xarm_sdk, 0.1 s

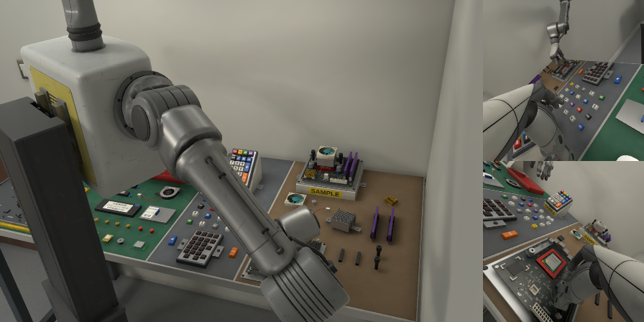R 353 -279 35, 0 2 -100, 75 66 1, 0, tips 18 40 122, 19 63 123, 7 49 68, -11 47 60. L 378 191 133, 0 0 -100, -14 99 0, 104, tips 9 10 133, 25 -112 135, 7 -113 135, -11 -113 131. Base. Camera -307 -903 880, 54 67 -51, 75 -66 -7
right.set_servo_cartesian([352.9, -279.4, 35.3, 179.2, -0.5, 131.7])
right.set_gripper_position(0)
right.move_thumb(18.0, 40.4, 121.9)
right.move_index(19.1, 62.9, 123.2)
right.move_middle(6.8, 48.7, 67.7)
right.move_ring(-10.7, 46.8, 60.4)
left.set_servo_cartesian([377.9, 190.7, 133.4, -179.8, 0.1, -172.0])
left.set_gripper_position(850)
left.move_thumb(8.8, 9.9, 133.1)
left.move_index(24.9, -112.5, 134.8)
left.move_middle(6.5, -112.6, 135.3)
left.move_ring(-11.3, -113.2, 131.3)
base.move(0.0, 0.0, 0.0)

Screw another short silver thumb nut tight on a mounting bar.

right.set_servo_cartesian([353.0, -278.8, 35.7, 179.0, 0.2, 109.0])
right.move_thumb(22.0, 72.2, 103.9)
right.move_index(25.7, 32.9, 101.6)
right.move_middle(6.8, 47.9, 68.3)
right.move_ring(-10.6, 46.2, 60.5)
left.set_servo_cartesian([378.0, 191.6, 133.2, -179.8, 0.1, -172.0])
base.move(-0.1, 0.1, 0.0)
